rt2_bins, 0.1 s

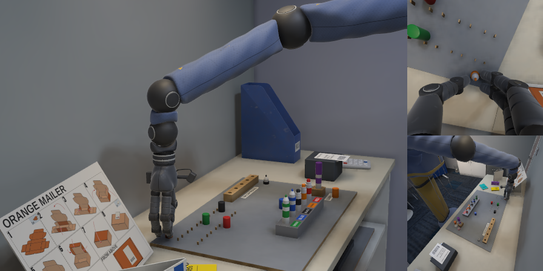R 941 -137 39, 0 6 -100, 3 100 6, 20, tips 0 -22 176, 15 20 178, -15 21 178. Base. Camera 586 1161 603, 18 -96 -23, -98 -18 -3

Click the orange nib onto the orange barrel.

0 128 128 127 128 128 128 234 128 128 128 128 127 128 128 128 128 128 128 128
